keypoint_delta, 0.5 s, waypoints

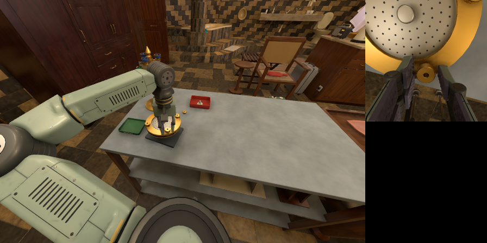R -68 403 374, 0 100 0, 100 0 9, 33. Base. Head -3 44. Camera 524, 0 69 72, 100 0 0

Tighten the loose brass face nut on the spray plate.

R500500500537500454463500546 B500500500 E500500
